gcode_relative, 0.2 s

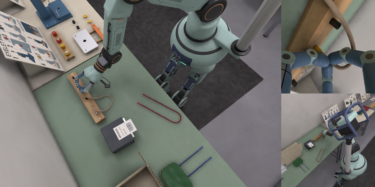R 611 -181 57, 86 -8 -50, 50 1 87, 0, tips 0 -7 129, 8 4 133, -8 3 133. Base. Camera 602 326 856, -24 -33 -91, -76 65 -4

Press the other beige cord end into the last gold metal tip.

G91 G1 X-0.4 Y0.0 Z-0.5 A0.1 B-0.2 C0.0 S0.0
